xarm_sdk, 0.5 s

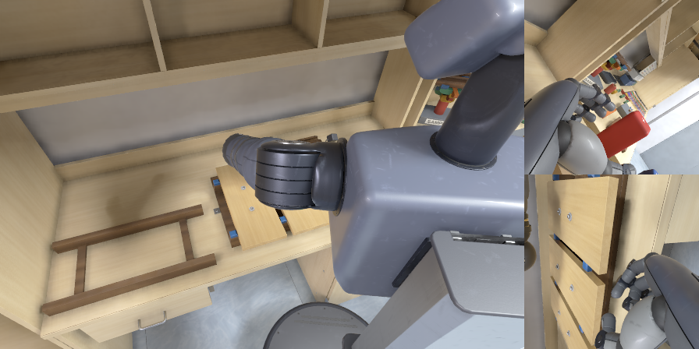R 242 13 855, 32 94 12, 72 -16 -68, 10, tips 18 29 106, 18 65 108, 6 43 74, -10 40 66, -22 39 59. L 521 -96 959, -15 -99 2, -99 15 -3, 70, tips 15 -4 125, 21 -89 125, 4 -89 125, -12 -89 122, -27 -92 108. Base. Camera -271 243 1624, 69 5 -72, 8 -100 1
right.set_servo_cartesian([241.6, 12.9, 854.6, -80.1, -46.5, -26.2])
right.set_gripper_position(90)
right.move_thumb(17.5, 29.1, 106.3)
right.move_index(17.7, 65.3, 107.8)
right.move_middle(6.2, 43.3, 74.2)
right.move_ring(-9.8, 39.9, 66.1)
right.move_little(-21.7, 39.1, 59.4)
left.set_servo_cartesian([521.4, -95.7, 959.3, -57.1, -88.3, 138.7])
left.set_gripper_position(617)
left.move_thumb(14.8, -4.3, 124.5)
left.move_index(21.0, -89.0, 125.5)
left.move_middle(4.3, -88.9, 125.3)
left.move_ring(-12.5, -89.4, 121.5)
left.move_little(-27.5, -91.7, 108.3)
base.move(0.0, 0.0, 0.0)

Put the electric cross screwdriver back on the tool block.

right.set_servo_cartesian([242.0, 12.0, 854.7, -80.0, -46.5, -26.2])
right.set_gripper_position(88)
right.move_thumb(17.5, 29.2, 106.3)
right.move_middle(6.1, 43.3, 74.3)
right.move_ring(-9.9, 39.8, 66.0)
right.move_little(-21.2, 39.0, 59.0)
left.set_servo_cartesian([521.6, -97.5, 958.9, -55.2, -88.3, 136.6])
left.set_gripper_position(616)
left.move_thumb(14.6, -4.1, 124.5)
left.move_middle(4.3, -89.1, 125.3)
left.move_little(-27.3, -91.7, 108.5)
